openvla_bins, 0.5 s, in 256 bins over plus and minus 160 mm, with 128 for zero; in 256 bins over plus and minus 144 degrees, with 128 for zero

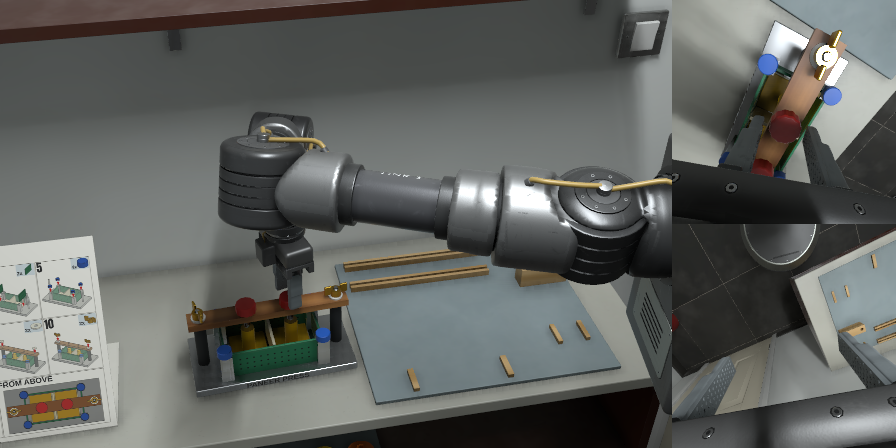R 608 -145 1237, 1 81 59, -100 0 2, 110. L -78 110 1428, 1 81 59, 45 52 -72, 43. Base. Camera 1066, -1 -81 -59

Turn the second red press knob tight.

128 128 128 128 128 128 255 152 151 79 128 128 128 185 128 128 128
